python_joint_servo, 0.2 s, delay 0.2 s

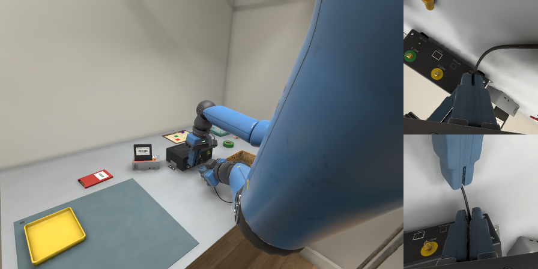R joints 2 24 72 7 -88 2, 614 -210 56, 15 11 -98, 6 99 12, 7. L joints -52 22 50 -67 -35 108, 554 -208 41, 86 -25 -46, 5 91 -41, 2. Torso joints 709. Base. Camera 126 295 447, 62 -70 -36, -73 -68 6
right.servo_j([0.039, 0.423, 1.257, 0.120, -1.538, 0.030])
right.gripper.move(0.007)
left.servo_j([-0.915, 0.392, 0.880, -1.168, -0.611, 1.891])
left.gripper.move(0.002)
torso.move(0.709)
base.move(0.000, 0.000, 0.000)

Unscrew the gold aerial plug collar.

right.servo_j([-0.154, 0.464, 1.155, -0.350, -1.545, 0.176])
right.gripper.move(0.000)
left.servo_j([-0.916, 0.396, 0.874, -1.171, -0.610, 1.893])
left.gripper.move(0.000)
